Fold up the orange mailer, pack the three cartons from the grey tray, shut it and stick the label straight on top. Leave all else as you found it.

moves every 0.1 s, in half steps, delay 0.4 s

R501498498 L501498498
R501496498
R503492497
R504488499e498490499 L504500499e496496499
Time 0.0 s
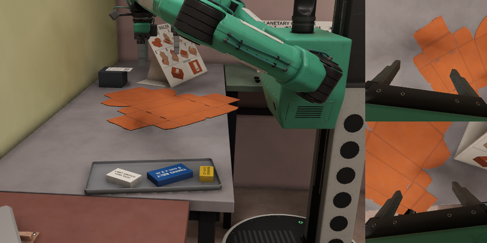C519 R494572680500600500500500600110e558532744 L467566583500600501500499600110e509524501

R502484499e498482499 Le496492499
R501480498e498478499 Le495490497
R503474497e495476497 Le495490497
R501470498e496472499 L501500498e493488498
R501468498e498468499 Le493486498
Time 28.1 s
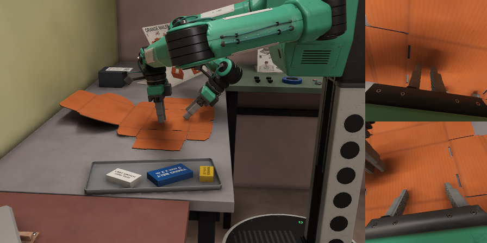C519 R502616606432573509512498599080e501550680 L482614578513599498512500599020e503538494

L494468494
L480454481507502502500
L465450467515502502506
L450456453528502504500
L440466447537504505504
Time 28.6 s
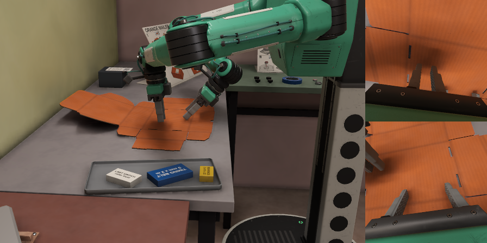C519 R502616606432573509512498599080e501550680 L481613577513599498513500599020e503537494

L438476448542506506500
L438482454542506508504e546520440
L438488461542504508500e540526454
L434492464544504507504e532534469
L430496469544504507500e522540485
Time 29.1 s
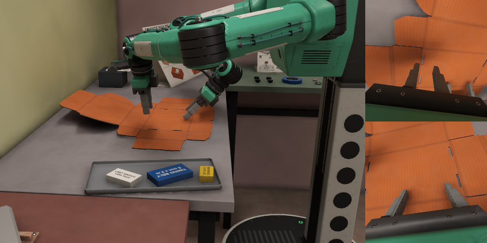C519 R502616606432573509512498599080e501550680 L469601566510597520516478596029e510535479

L423498474542504508500e507542504
L416502480542504508500
L412508485542504508506
L407514489542506508500
L406516495540506509500
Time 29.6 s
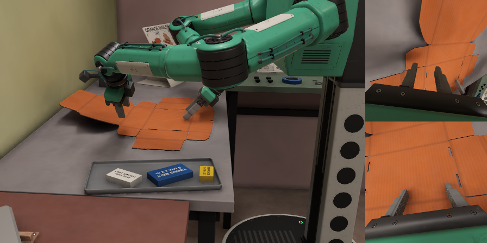C519 R502616606432573509512498599080e501550680 L451599556505582557522444579037e520543468

L425516500531504507500
L447514506523502506500
L473508506511500503500
hold
L501498502500500500500
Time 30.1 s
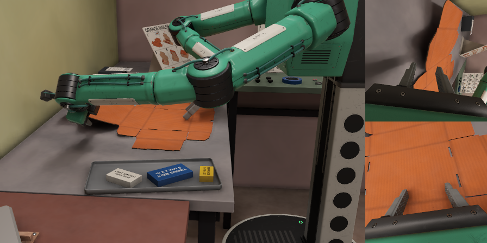C519 R502616606432573509512498599080e501550680 L427602551504555583530420552043e515556481

hold
hold
hold
hold
L502498501
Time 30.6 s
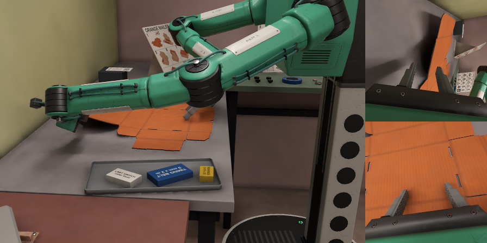C519 R502616606432573509512498599080e501550680 L422604552504548588532416545043e510559492

hold
L501498502
hold
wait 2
L506500513
L510500526501500498497
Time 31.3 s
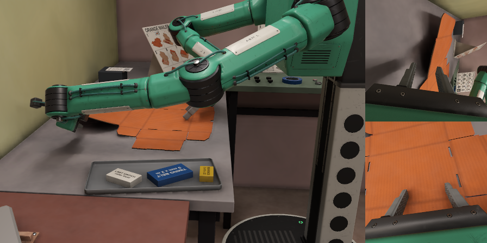C519 R502616606432573509512498599080e501550680 L422604552504548587532416545043e510559492

L510502541e499504509
L511502551503500497492e495504512
L509506550
L505508544500500500495
L502508535
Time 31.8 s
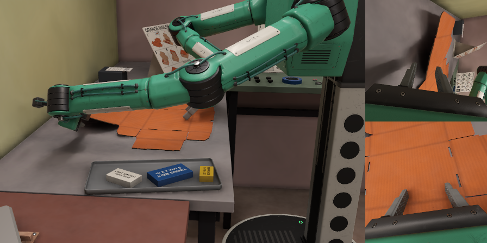C519 R502616606432573509512498599080e501550680 L423604555504548588531416544040e511560492

L503508524500500500472
L502506512
L500502506
hold
hold
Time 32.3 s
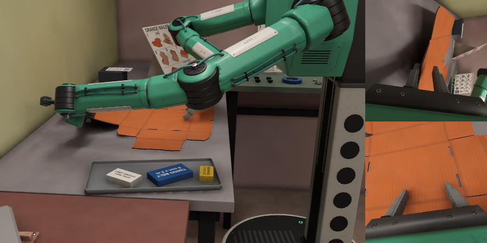C519 R502616606432573509512498599080e501550680 L424606567504547588530415544018e510562495

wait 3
L507488502503498510500
L511474501504498520500
L518462499507500529500
L523454499509500535500
L529452498509500537500e537508445
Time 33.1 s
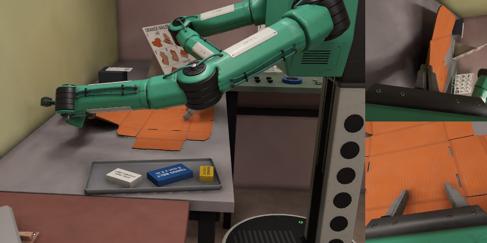C519 R502616606432573509512498599080e501550680 L424607567505547588530415544002e510562496

L530452497509502537500e539508450
L532454496512504538500e540514459
L537458497514506538500
L539460496515508535500
L541462496514510533500
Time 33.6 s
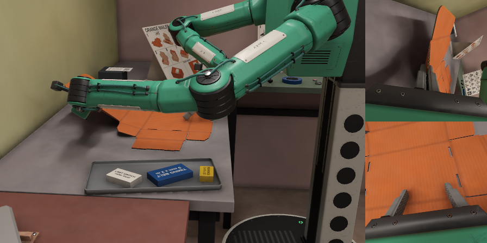C519 R502616606432573509512498599080e501550680 L429597567492542590553425540002e518564482

L542464495514512533500
L546466494514514533500
L548470494514516533500
L549474495512518534500e527522492
L551478495512518532500e523518493
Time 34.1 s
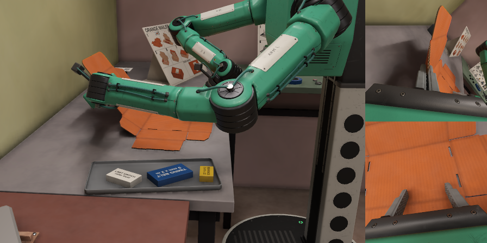C519 R502616606432573509512498599080e501550680 L438586566485529595579446529002e529569472

L553482494512520532500e522520495
L553484494510522533500
L553488494507524531500
L555492496507524529500
L557494495505524530500
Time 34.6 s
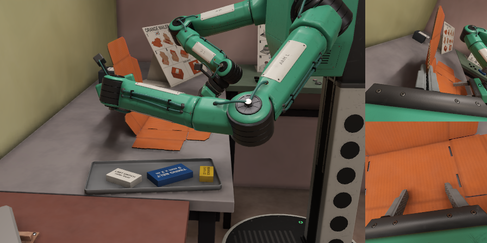C519 R502616606432573509512498599080e501550680 L449579564489515598595471515002e538575469

L561498494505524530500
L561504496503524530500e513504496
L565512495501524531500e516502491
L569518493499524530500e520504490
L570528495498522528500e524508490
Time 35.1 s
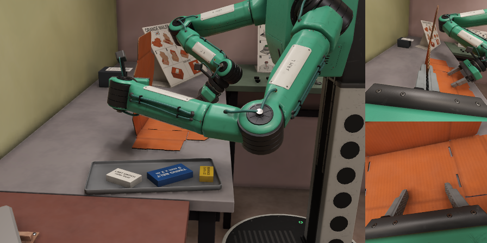C519 R502616606432573509512498599080e501550680 L464576562506508600600506493002e544579467

L567538494497522526500e526508490
L563550495497520524500e526510490
L555556496497516524500e527512494
L541556498500510519500e526512496
L531556499499508511500
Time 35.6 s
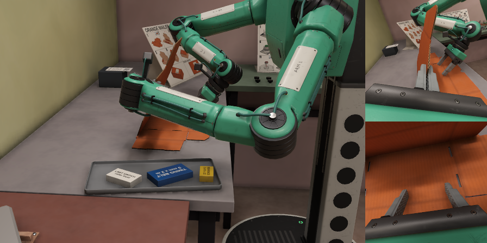C519 R502616606432573509512498599080e501550680 L481578560521513597590537475002e550580464

L519556500497506503500
L509552501493506498500
L503546503490504495500
hold
L497538505488504493500
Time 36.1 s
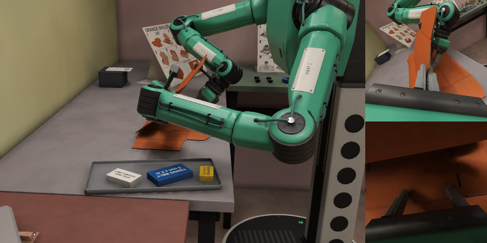C519 R502616606432572509512498599080e501550680 L494587558526518595575558468003e559582460

hold
hold
hold
hold
hold
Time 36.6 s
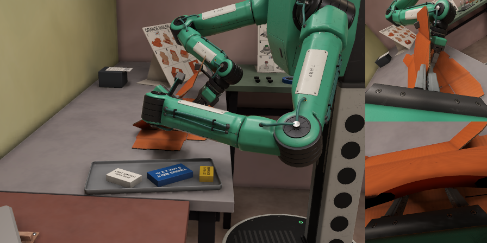C519 R502616606432572509512498599080e501550680 L496590558526517595573561469003e561584461

hold
hold
hold
hold
L489502505492496494500
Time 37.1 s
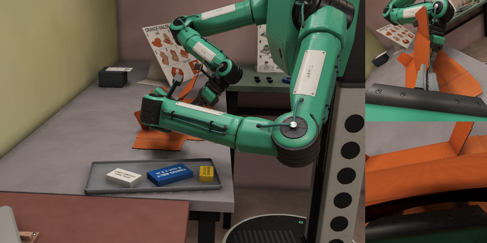C519 R502616606432573509512498599080e501550680 L496592558528517594574559467002e561584461

L481486506493494492500
L468466506495492489500
L456454507496488487500
L444454509497486484500
L438462509498484480500e465488509
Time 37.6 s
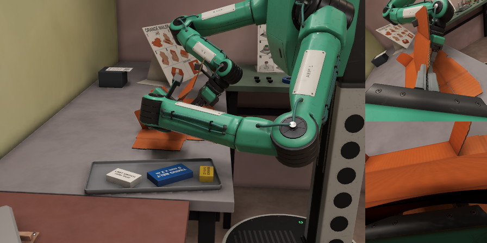C519 R502616606432573509512498599080e501550680 L496592558529517594574558467002e560584461

L434470510498484473500e462486512
L432476510495484470500
L434484510494486466500
L440490510493486464500
L450494507491488463500
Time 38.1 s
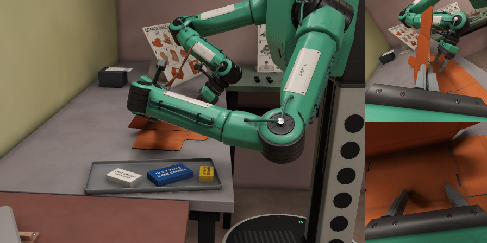C519 R502616606432573509512498599080e501550680 L485580559524511596584548473002e553582464

L456498507491492465528
L468500506491494471500
L480498504492496480500
L490498503495498489500
L498500501
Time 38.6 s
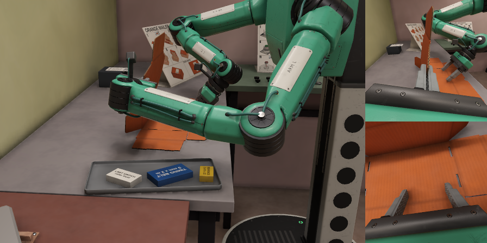C519 R502616606432573509512498599080e501550680 L469576561517506598597517482002e543581469

L498498486e500490492
L496496466e504486484
L491496444e507486481
L489500436498498494500e509486481
L493506450488490474500e515478473
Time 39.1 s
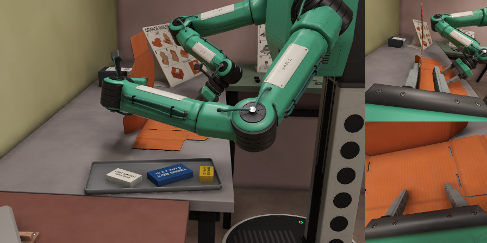C519 R502616606432573509512498599080e501550680 L464575562516507599599500484030e539579470

L498516471478482456495e519470465
L500520487475478447500e516466464
L500520494474476443500
L499522496472476444500
L499522498473478446494
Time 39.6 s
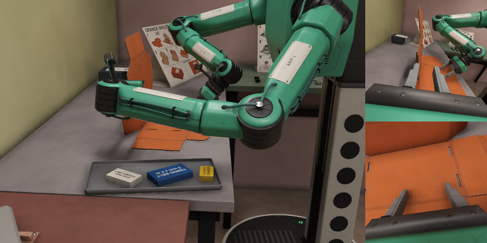C519 R502616606432573509512498599080e501550680 L462575548513509599599492488030e542574464

L500522500473478446500
L500524500472476444495
L499524502474476443500e481462493
L498524507475478445486
L497524509473478446500
